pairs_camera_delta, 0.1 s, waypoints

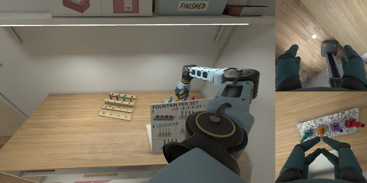R 321 35 796, 0 75 66, 98 13 -14, 2, tips 18 -8 131, 19 10 131, -19 6 130, -19 -6 130. L -477 168 254, 0 75 66, 70 -47 54, 112, tips 19 66 131, 19 -66 131, -19 -66 131, -19 66 131. Base. Head -46 41. Camera 681, 0 -75 -66

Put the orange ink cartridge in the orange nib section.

R: position x=+0 y=+5 z=+3 rotation rx=-0.1 ry=-0.1 rz=+0.0 grip=-2 thumb thumb_x=+0 thumb_y=+6 thumb_z=-2 index index_x=+0 index_y=-12 index_z=-4 middle middle_x=+0 middle_y=-9 middle_z=-4 ring ring_x=+0 ring_y=+10 ring_z=-4 | L: position x=+0 y=+0 z=+0 | base forward=+0 left=+0 turn_left=+0.0 | head pan=+1.0 tilt=-0.1
